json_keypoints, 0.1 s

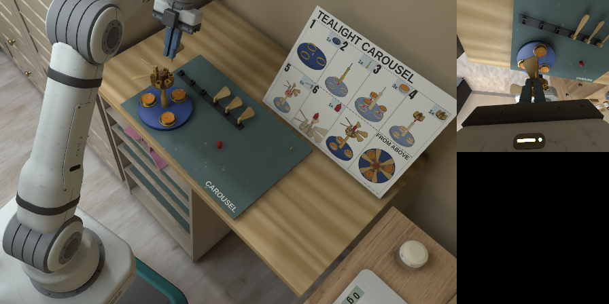R 574 103 176, -43 -4 -90, 13 -99 -2, 5. Camera 3 -403 938, 46 25 -85, 56 -83 7
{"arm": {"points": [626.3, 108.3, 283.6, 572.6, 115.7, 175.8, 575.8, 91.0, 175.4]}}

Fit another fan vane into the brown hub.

{"arm": {"points": [597.3, 106.4, 302.8, 544.7, 103.8, 194.6, 549.9, 84.5, 194.3]}}
